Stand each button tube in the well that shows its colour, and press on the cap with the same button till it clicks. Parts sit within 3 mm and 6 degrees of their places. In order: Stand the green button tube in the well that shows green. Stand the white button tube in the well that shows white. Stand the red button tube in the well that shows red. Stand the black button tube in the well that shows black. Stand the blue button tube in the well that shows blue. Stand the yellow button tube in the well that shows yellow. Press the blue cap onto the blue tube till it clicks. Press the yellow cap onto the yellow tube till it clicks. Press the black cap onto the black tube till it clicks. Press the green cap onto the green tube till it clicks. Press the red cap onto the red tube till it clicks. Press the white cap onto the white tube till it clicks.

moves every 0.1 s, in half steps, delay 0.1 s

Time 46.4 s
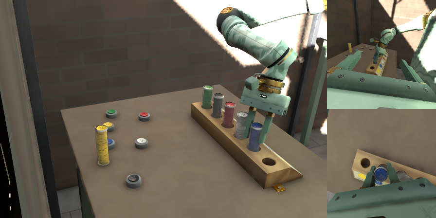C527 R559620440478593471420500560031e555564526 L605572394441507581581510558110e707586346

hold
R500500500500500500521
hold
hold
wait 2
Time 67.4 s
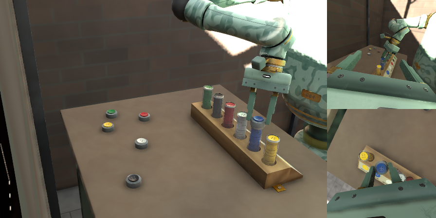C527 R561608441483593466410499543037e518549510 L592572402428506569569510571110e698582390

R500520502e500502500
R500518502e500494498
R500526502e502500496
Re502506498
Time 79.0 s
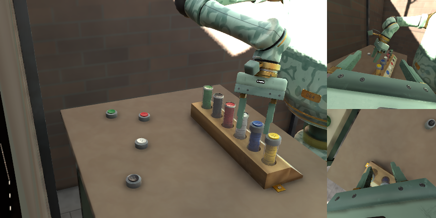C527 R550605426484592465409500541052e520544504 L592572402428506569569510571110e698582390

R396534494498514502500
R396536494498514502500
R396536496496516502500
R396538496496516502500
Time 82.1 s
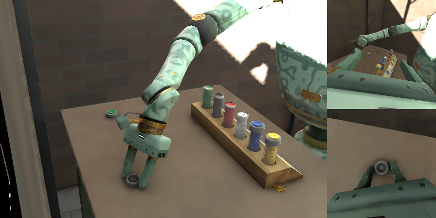C527 R482638419470590468426500567037e529564498 L592572402428506569569510571110e698582390

hold
R500496500
R502476502
R506454508500502500500
R523444532500514500500
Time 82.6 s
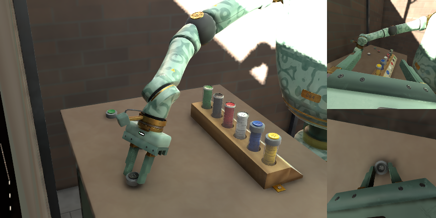C527 R482634419470590468426500567037e528563499 L592572402428506569569510571110e698582390

R541446559502528500500
R555452579502534500500
R562462585500536498500
R564468589500536498500
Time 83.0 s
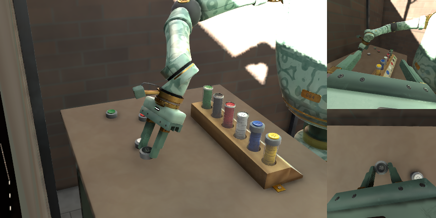C527 R492623433464589474441499581037e518555514 L592572402428506569569510571110e698582390

R564468591502536498500
R564466589502536500500e485458542
R566468589502538500500e489450528
R566468589502538498500e490444524
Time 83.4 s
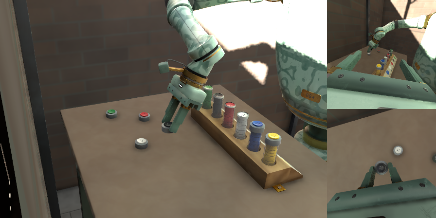C527 R506616452458589484465500594037e513548528 L592572402428506569569510571110e698582390

R566468589502536498500e492440520
R566468591502538498500e496448516
R566468591502538498500e498464518
R564468587502536498500e500468514
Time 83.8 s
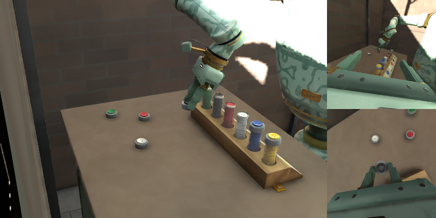C527 R520609471456590495492501600037e512537533 L592572402428506569569510571110e698582390

R557472579504532500500e500466504
R543478559504524500500e500476502
R531484539502514500500
R514492522502508500500
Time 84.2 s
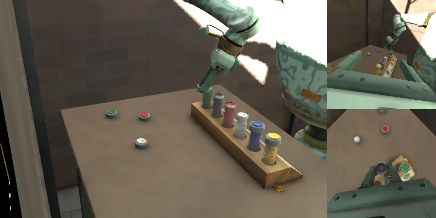C527 R531603486456590505512500599037e512530536 L592572402428506569569510571110e698582390

hold
hold
hold
R502500500
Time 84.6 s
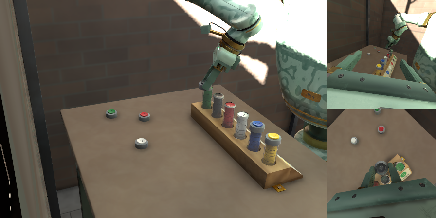C527 R532603487456590507515500599037e512530536 L592572402428506569569510571110e698582390

hold
hold
hold
R522498498
R542500495
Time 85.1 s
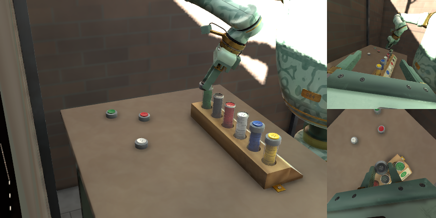C527 R532603487456590507515500599037e512530536 L592572402428506569569510571110e698582390

R548506493e503502448
R544514495e505498448
R526520498e503504466
R510522500e502514486
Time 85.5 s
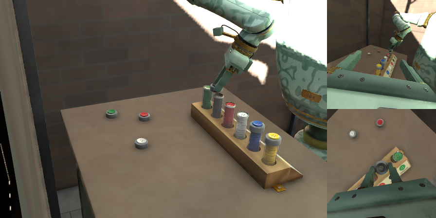C527 R541604486456589507515500599037e513530525 L592572402428506569569510571110e698582390

R502522500e500514494
R502520500
R502520500
R500520502
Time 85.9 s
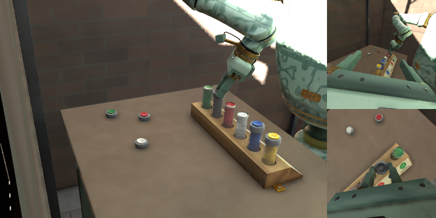C527 R543609486456590507515500599037e513533523 L592572402428506569569510571110e698582390

R500520502
R500522502
R500522500
R500522502
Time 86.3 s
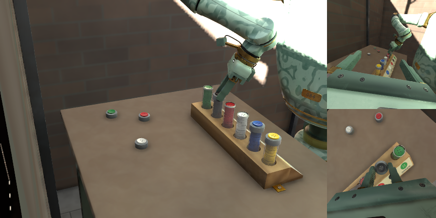C527 R543611486454589506515500599037e513534521 L592572402428506569569510571110e698582390

hold
hold
R498510502
R498504502500500496515
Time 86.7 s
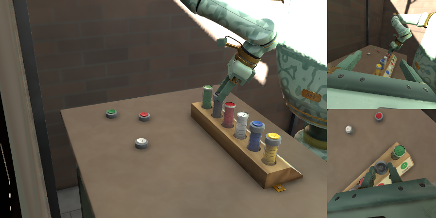C527 R543612486454589507515500599037e513535521 L592572402428506569569510571110e698582390

R498502502
hold
hold
R502496500
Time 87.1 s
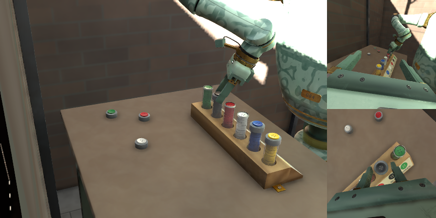C527 R543612486456589507515500599052e513535522 L592572402428506569569510571110e698582390

R500484500
R500468500
R500454500
R500448502
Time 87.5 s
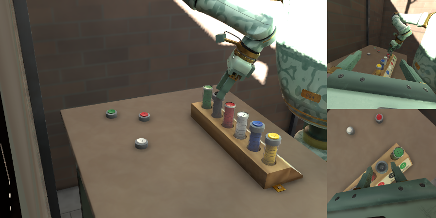C527 R543607486456590506515500599052e513533523 L592572402428506569569510571110e698582390

R500456502
R500470500
R500484500
hold
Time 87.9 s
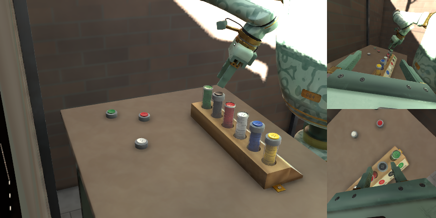C527 R543599486456590506515500599052e513527525 L592572402428506569569510571110e698582390

hold
hold
B497498496
B490491483
B481483469
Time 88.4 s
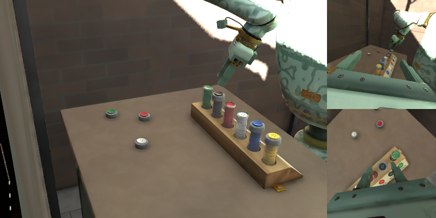C527 R543599487456590507515500599052e513526526 L591572403428506569570510571110e697582390

B476479460
B476479461
B482484471
B492493487
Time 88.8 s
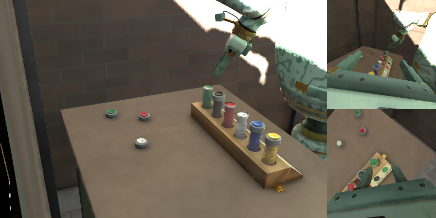C527 R545599510457590511526500597052e520526551 L584571422436507577577510563110e688582396

hold
hold
hold
hold
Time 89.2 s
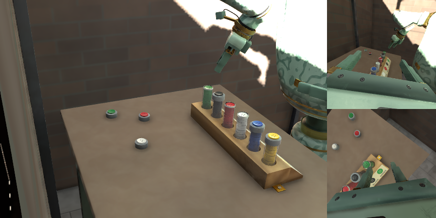C527 R545599514457590512528500596052e521526557 L583572424438506578578510561110e686582398

hold
hold
hold
hold
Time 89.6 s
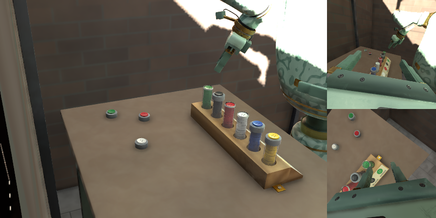C527 R545599514457590512528500596052e521526557 L583572424438506578578510561110e686582398

hold
R480506499500496500500
R457514497500490500500
R430524495500484498500
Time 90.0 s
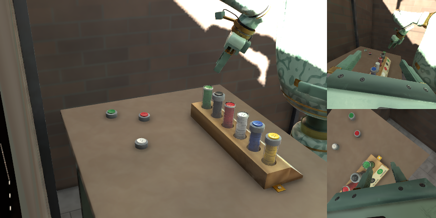C527 R544599514457590512527500596052e521526558 L583572424438506578578510561110e686582398

R412530493500480498500
R404534493500478498500
R401534491500478498500
R401534491500478498500
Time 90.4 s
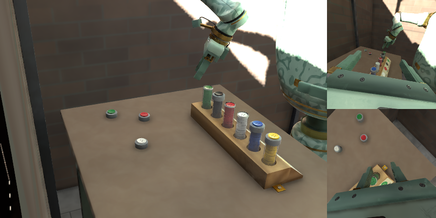C527 R526605512458590507513499599052e522529570 L583572425438506578578510561110e686582398

R401534491500478498500
R399534491498476498500e505516517
R399534491498476498500
R401534491498478498500
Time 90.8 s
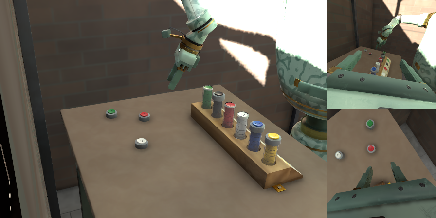C527 R504613511459591500496499600052e523533577 L583572425438506578578510561110e686582398

R401534491500478498500
R401534489500478498500
R401534489498476498500
R407530490498478498500
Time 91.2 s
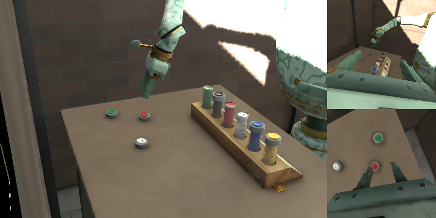C527 R482621509462592494480498598052e523538575 L583572425438506578578510561110e686581398

R416528493498480498500
R436522492498486500500
R459514494500492502500
R481506495
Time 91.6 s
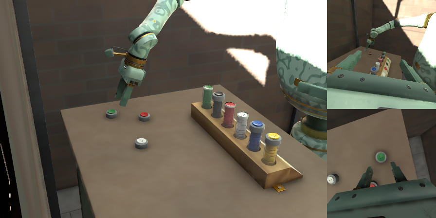C527 R464627508465593488466500594052e522544567 L583572425438506578578510561110e686581398

hold
R500498498498500500500
R500498500
hold
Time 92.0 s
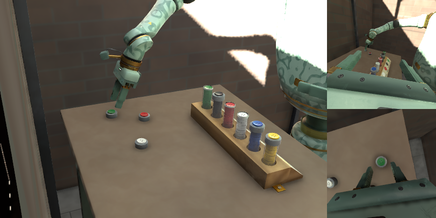C527 R462628507464593487465499594052e522546565 L583572425438506578578510561110e686581398

hold
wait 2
R496514499
R489530496
R487536494
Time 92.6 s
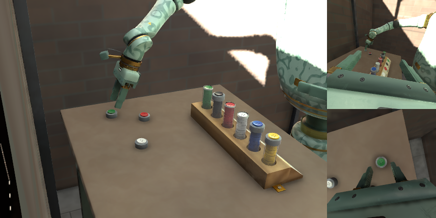C527 R461629507464593487465500594052e522547565 L583572425438506578578510561110e686581398

R487532494
R491524497
R494516499
hold
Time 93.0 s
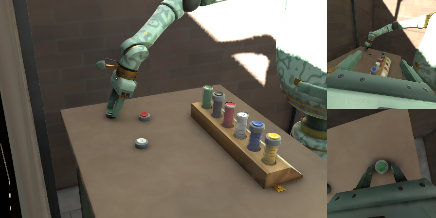C527 R458636506465593487465500594052e523552559 L583572424438506578578510561110e686581398

hold
hold
R500498500500500500474
hold
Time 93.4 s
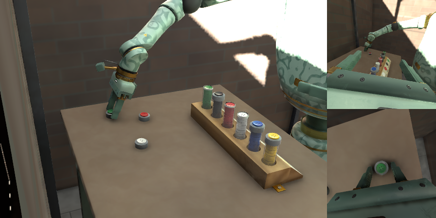C527 R458637506465593487465500594052e523553558 L583572425438506578578510561110e686581398

R502500500
hold
R502496502
R502478502
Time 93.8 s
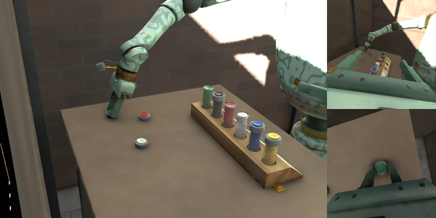C527 R458637506465593487465500594037e523553558 L583572425438506578578510561110e686581398

R508456499500498500500
R536444495500496500500
R564442494500492500500e494442552
R586448493502490500500
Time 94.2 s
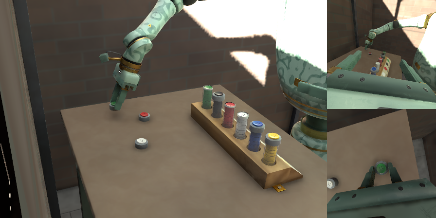C527 R463628505464592486463500593037e522547563 L583572424438506578578510561110e686582398

R600456491502490498500
R603458488500490498500
R604462490500488498500
R604462490500488498500
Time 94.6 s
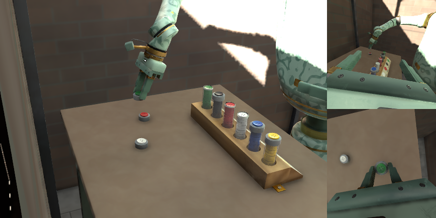C527 R484618503465592483455499590037e522537574 L583572424438506578578510561110e686582398

R603462488502490498500
R601462488502490498500
R601462488500488498500e502476498
R600464491500490500500e499472496
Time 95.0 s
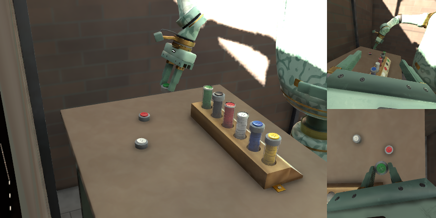C527 R506610500467593481448500586037e523532578 L583572424438506578578510561110e686582398

R592468492500490500500
R568476492502492498500
R545482493
R524492496
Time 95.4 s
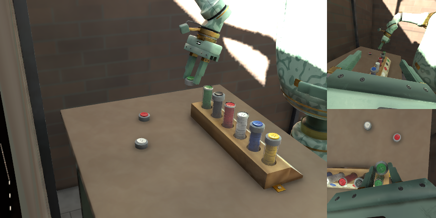C527 R523603498469593479443499582037e523527576 L583572425438506578578510561110e686582398

hold
hold
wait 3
R500498502
hold
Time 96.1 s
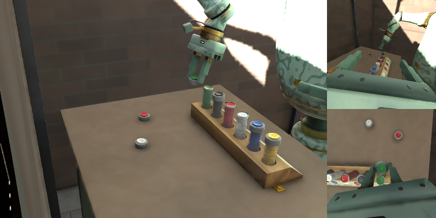C527 R525603498469593479443500582037e523527575 L583572425438506578578510561110e686582398

hold
hold
R521500505
R542500512
R553504514
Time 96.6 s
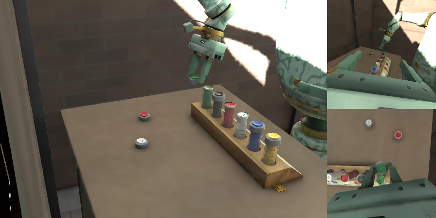C527 R527603498469593479443500582037e523527575 L583572424438506578578510561110e686582398

R551512514
R532520509
R513522504
R502522500
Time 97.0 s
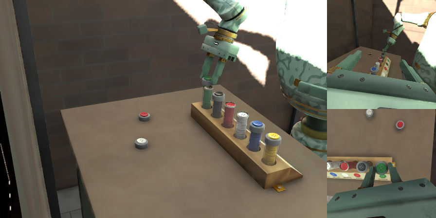C527 R536605501469593479443499582037e522529573 L583572425438506578578510561110e686582398

R500522500e499510492
R500522500e499510492
R502520502e499510494
R500518502
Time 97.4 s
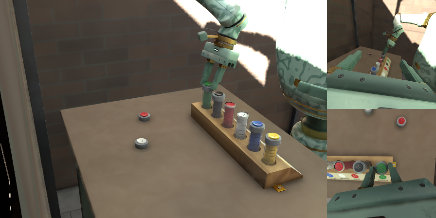C527 R536611501469593479443499582037e522531571 L583572425438506578578510561110e686582398

R500524502500498500500
R500526502
hold
hold
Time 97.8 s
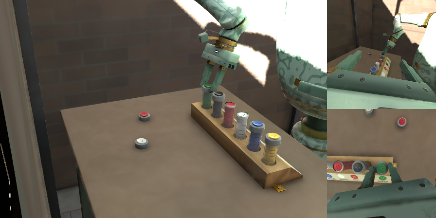C527 R536611501467592477442499582037e522532571 L583572425438506578578510561110e686582398

hold
R502512502
R502504502503502495515
hold
R500502502
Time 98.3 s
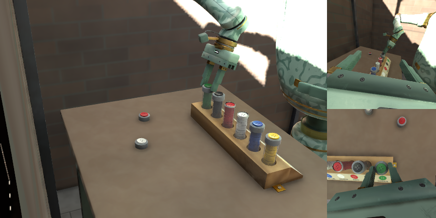C527 R536612501468592479443499582050e522532571 L583572424438506578578510561110e686582398

hold
R500496500
R497486496
R491476493
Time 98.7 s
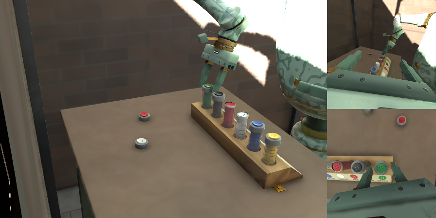C527 R536611501469593479443499582052e522532571 L583572425438506578578510561110e686582398

R471486480
R450504467
R430524466500500498500
R417534476502498498500e499516494
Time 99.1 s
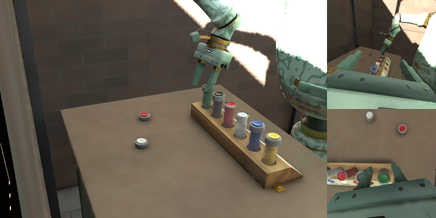C527 R528610496469593479443499582052e522531570 L583572425438506578578510561110e686582398

R410538496e501516504
R411540512500500500500e502520514
R411540524500500498500e503520522
R412540530e503516520
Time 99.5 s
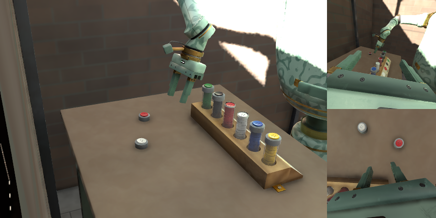C527 R509619495471593480443499582052e522535571 L583572425438506578578510561110e686582398

R418536531e502518514
R428532529500500500500
R445524523
R464516516
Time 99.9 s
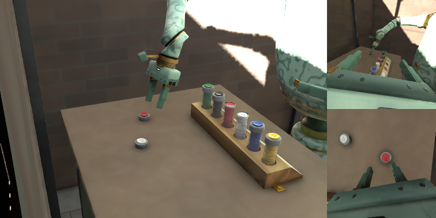C527 R491626502472594480442500582052e522539574 L583572425438506578578510561110e686582398

R483508509
hold
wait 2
R500500500
hold
